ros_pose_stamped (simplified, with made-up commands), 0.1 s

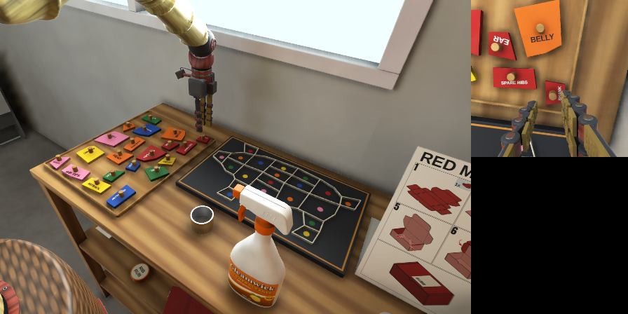R 715 336 943, 0 0 -100, 91 40 0, 34. Base. Camera 216 -310 1450, 57 54 -63, 72 -69 6
pose: {position: {x: 0.7151, y: 0.3360, z: 0.9435}, orientation: {x: -0.546, y: -0.838, z: -0.001, w: 0.003}}
gripper: {position: 0.0337}
base: {forward: 0.0000, left: 0.0000, turn_left: 0.000}

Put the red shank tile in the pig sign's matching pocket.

pose: {position: {x: 0.7214, y: 0.3358, z: 0.9342}, orientation: {x: -0.553, y: -0.833, z: -0.001, w: -0.003}}
base: {forward: -0.0001, left: -0.0001, turn_left: 0.000}
